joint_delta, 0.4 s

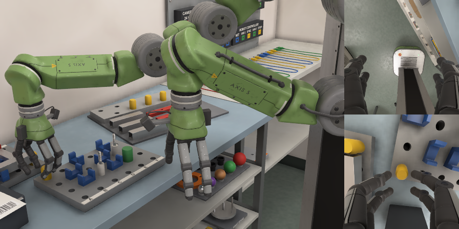R joints -2 50 5 39 142 114 3, 676 -179 61, 0 0 -100, -78 63 0, 35, tips 18 -25 147, 18 25 147, -18 25 146, -18 -25 146. L joints -17 -50 94 72 111 158 -142, 373 110 154, 0 0 -100, 0 -100 0, 126, tips 18 74 147, 18 -74 147, -18 -74 147, -18 74 147. Torso joints 770. Base. Camera 603 868 606, -24 -90 -38, -96 26 -2

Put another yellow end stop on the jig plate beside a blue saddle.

R538384621599404664416501t500499500i500501500m500500500r500500500 L499500500500500500501500 B500500500
